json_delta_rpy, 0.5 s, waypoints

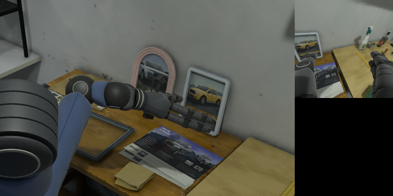R 636 -652 254, 25 -88 -41, -95 -31 8, 152, tips 0 -92 177, 15 90 178, -15 90 178. Camera -600 -374 1064, 85 -10 -52, -11 -99 1

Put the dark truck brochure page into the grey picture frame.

{"arm": {"position": {"x": 135.1, "y": 39.7, "z": -141.4}, "rotation": {"roll": 16.1, "pitch": 0.5, "yaw": 22.1}, "thumb": {"thumb_x": 0.0, "thumb_y": 0.1, "thumb_z": 0.0}, "index": {"index_x": 0.0, "index_y": -0.1, "index_z": 0.1}, "middle": {"middle_x": 0.0, "middle_y": -0.1, "middle_z": 0.1}}}
